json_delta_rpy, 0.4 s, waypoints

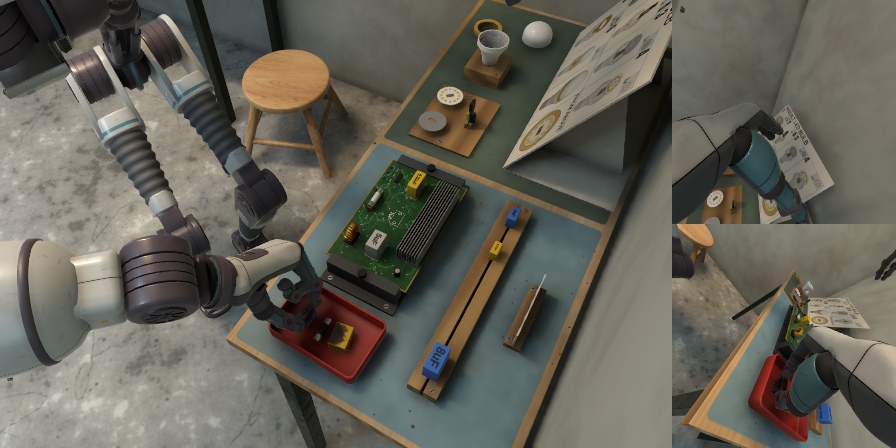R 624 -48 37, 41 19 -89, -31 95 6, 12, tips 21 36 153, 23 80 155, 9 56 78. L 560 393 370, 71 28 -65, 37 -93 0, 119, tips 21 13 152, 30 -130 154, 6 -130 154. Base. Camera 973 -188 784, -49 29 -82, 59 80 -6

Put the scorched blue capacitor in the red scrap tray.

{"right": {"position": {"x": -0.1, "y": 0.0, "z": 0.2}, "grip": 0.16, "thumb": {"thumb_x": 0.0, "thumb_y": -5.3, "thumb_z": 0.1}, "index": {"index_x": -1.0, "index_y": 5.3, "index_z": -0.3}, "middle": {"middle_x": 0.0, "middle_y": -2.1, "middle_z": 8.8}}}
